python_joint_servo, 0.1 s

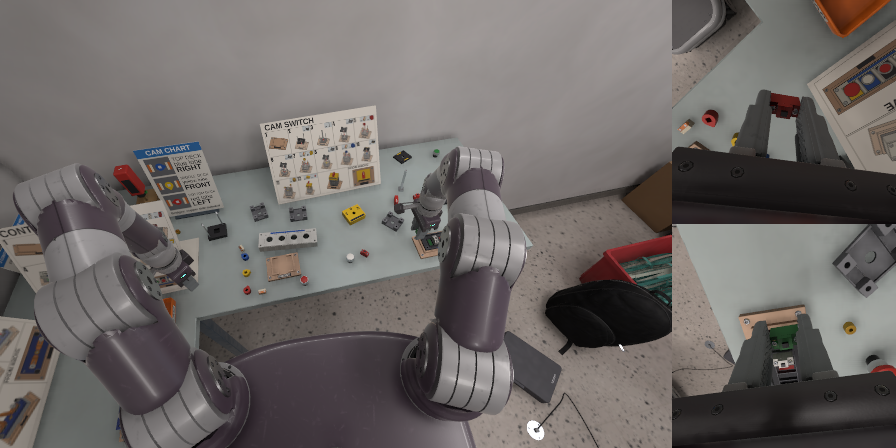R joints 19 59 24 66 0 31 63, 504 -342 84, 0 0 -100, 99 12 0, 27. L joints 28 44 27 92 -1 16 -71, 401 370 109, 0 1 -100, 68 73 1, 27. Torso joints 890. Base. Camera 15 -9 894, 56 -7 -82, -12 -99 0
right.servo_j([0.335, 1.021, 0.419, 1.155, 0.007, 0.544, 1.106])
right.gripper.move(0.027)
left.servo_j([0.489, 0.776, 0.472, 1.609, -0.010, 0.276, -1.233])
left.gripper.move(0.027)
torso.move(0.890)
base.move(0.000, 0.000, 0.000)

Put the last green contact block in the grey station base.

right.servo_j([0.414, 1.063, 0.400, 1.111, -0.009, 0.563, 1.051])
right.gripper.move(0.000)
left.servo_j([0.346, 0.765, 0.500, 1.639, 0.018, 0.235, -1.235])
left.gripper.move(0.000)
